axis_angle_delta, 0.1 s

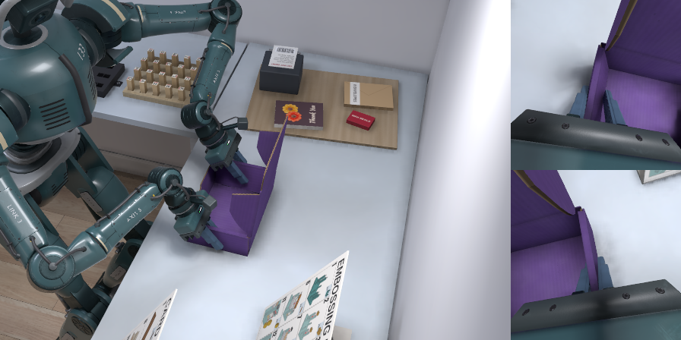R 491 -13 25, 56 10 -82, 16 -99 -1, 9. L 454 199 42, 58 10 -81, 17 -99 0, 28. Base. Camera 942 -793 1170, -30 64 -71, 90 44 2

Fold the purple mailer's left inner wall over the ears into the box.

right position: -0.1 0.0 -0.6; rotation: 0.65 0.73 0.22 0.5; gripper: 0.0
left position: 0.0 0.4 -0.2; rotation: -0.62 0.79 0.00 0.5; gripper: 1.8
base: 0.0 0.0 0.0
